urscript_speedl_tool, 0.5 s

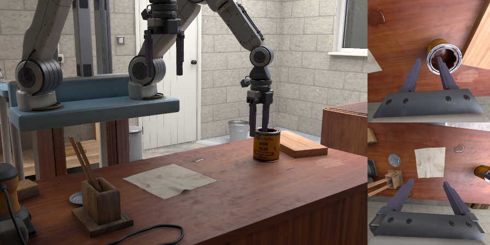R -50 93 1032, 0 100 0, 83 0 55, 80. L 243 306 1215, 0 100 0, 83 0 55, 42. Camera 403, 0 22 98, 100 0 0

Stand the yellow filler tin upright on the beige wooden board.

speedl(in_tool([0.000, 0.000, 0.000, 0.00, 0.00, 0.00]), a=5) # right
rq_move(0) # right
speedl(in_tool([0.000, 0.000, 0.011, 0.00, 0.00, 0.00]), a=5) # left
rq_move(121) # left
